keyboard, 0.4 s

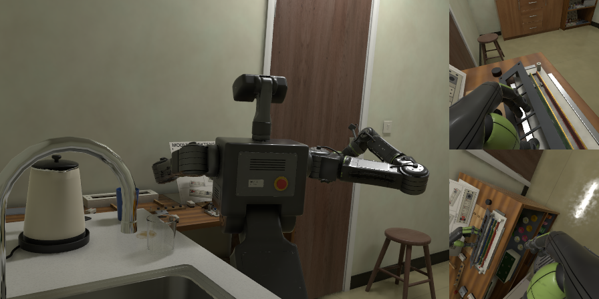R 405 292 1756, -95 29 -7, 20 81 56, 96, tips 15 -12 123, 21 106 124, 4 106 125, -13 107 122, -28 104 102. L 76 502 1934, 28 86 -43, -83 0 -55, 40, tips 15 -19 124, 24 -75 125, 6 -74 125, -10 -40 66, -22 -39 60. Base. Camera 534, 1 14 99, 100 -6 0

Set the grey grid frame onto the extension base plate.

L> x23 thumb 0 -10 0 index 0 10 0 middle 0 9 0
